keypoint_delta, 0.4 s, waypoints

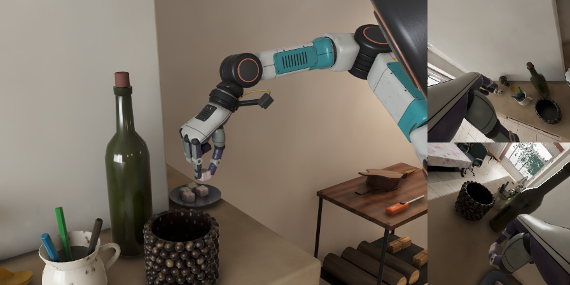R -19 328 798, -1 100 3, -79 1 -62, 3, tips 15 30 122, 16 64 123, 7 33 70, -8 29 64, -17 31 57. L -20 -20 530, 0 100 0, 98 0 -19, 93, tips 15 10 122, 21 -103 119, 4 -105 123, -13 -106 119, -28 -102 98. Camera 450, 0 32 95, 100 0 0

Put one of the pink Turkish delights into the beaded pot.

R484481338492498509500499513t501513496i501489497m500500501r500500499l500500501 L500500499499501501499500501
